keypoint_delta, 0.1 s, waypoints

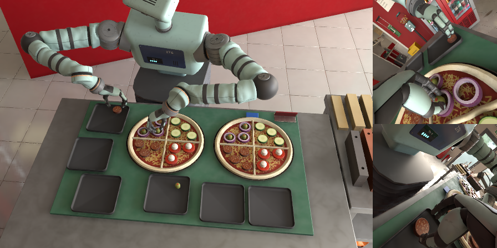R -294 1084 1057, 0 100 0, 100 0 8, 42, tips 13 12 104, 18 67 105, 4 67 106. L -119 1099 939, 0 100 0, 99 0 17, 12, tips 13 -27 104, 18 -52 105, 3 -52 105. Base. Camera 1140, 0 75 66, 100 1 0

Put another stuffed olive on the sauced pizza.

R500520502506500501494500499t500504500i500497500m500498499 L500500500504500500495500499t500501500i500498500m500498500 B500499500
